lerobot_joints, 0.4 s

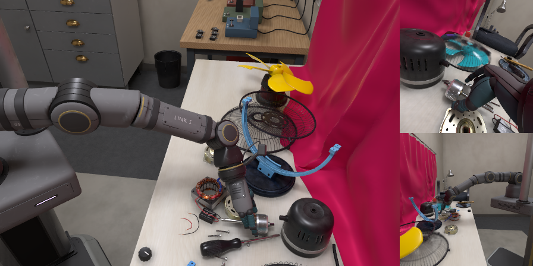R joints -60 82 7 37 -58 63 141, 454 483 34, 29 30 -91, 73 -69 0, 35, tips 13 7 105, 13 72 106, 5 37 62. Torso joints 539. Camera 714 119 642, -62 48 -63, 61 79 0
{"j1.pos": -59.9, "j2.pos": 81.8, "j3.pos": 7.4, "j4.pos": 36.8, "j5.pos": -57.9, "j6.pos": 62.8, "j7.pos": 140.8, "grip.pos": 43, "thumb_x.pos": 12.8, "thumb_y.pos": 6.7, "thumb_z.pos": 104.6, "index_x.pos": 13.0, "index_y.pos": 72.1, "index_z.pos": 105.6, "middle_x.pos": 5.3, "middle_y.pos": 36.6, "middle_z.pos": 62.4, "t1.pos": 538.7}

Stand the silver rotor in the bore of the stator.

{"j1.pos": -60.1, "j2.pos": 86.7, "j3.pos": 7.6, "j4.pos": 29.7, "j5.pos": -57.5, "j6.pos": 63.7, "j7.pos": 138.7, "grip.pos": 44, "thumb_x.pos": 13.1, "thumb_y.pos": 8.1, "thumb_z.pos": 104.5, "index_x.pos": 13.2, "index_y.pos": 71.9, "index_z.pos": 105.5, "middle_x.pos": 5.3, "middle_y.pos": 36.6, "middle_z.pos": 61.8, "t1.pos": 538.7}
